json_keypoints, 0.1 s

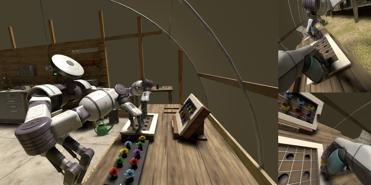R 750 -194 82, 0 0 -100, 87 -49 0, 16, tips 22 40 153, 34 77 155, 8 76 154. L 750 128 84, 1 -1 -100, -6 100 -1, 16, tips 22 -39 153, 34 -75 154, 9 -78 154. Base. Camera 951 -925 445, -22 96 -18, 98 21 -6
{"right": {"points": [749.2, -194.5, 202.2, 733.9, -185.6, 82.1, 765.4, -203.1, 82.2], "thumb": [21.6, 40.3, 152.5], "index": [33.7, 77.4, 154.9], "middle": [8.2, 75.9, 153.5]}, "left": {"points": [749.2, 129.7, 203.5, 749.0, 146.5, 83.3, 751.2, 110.1, 83.7], "thumb": [21.6, -39.3, 152.8], "index": [33.6, -74.6, 154.1], "middle": [8.9, -77.7, 154.0]}, "base": [0.0, 0.0, 0.000]}

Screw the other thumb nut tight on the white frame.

{"right": {"points": [749.1, -193.2, 203.4, 739.3, -188.2, 83.4, 758.9, -199.1, 83.4], "thumb": [21.5, 41.4, 152.5], "index": [32.9, 76.6, 154.8], "middle": [8.2, 75.2, 153.5]}, "left": {"points": [749.2, 129.5, 204.5, 749.3, 140.0, 84.4, 750.8, 116.7, 84.6], "thumb": [21.4, -40.1, 152.9], "index": [33.5, -74.7, 154.0], "middle": [8.5, -77.4, 153.9]}, "base": [0.1, 0.0, 0.000]}
